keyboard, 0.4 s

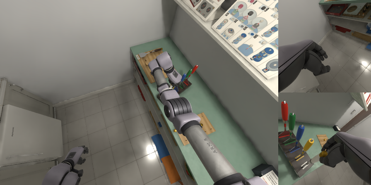R 244 671 407, 0 100 0, 87 0 -49, 17, tips 15 30 124, 22 63 125, 5 63 125, -12 43 55, -28 40 51. L -339 779 -64, 3 98 -21, 7 -21 -98, 26, tips 15 -26 124, 22 -68 126, 5 -68 126, -11 -40 66, -27 -38 59. Base. Camera 993, 0 90 44, 100 0 0

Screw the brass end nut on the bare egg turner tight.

R> r1 q2 z3 thumb -2 -12 3 index 1 7 2 middle 0 4 1
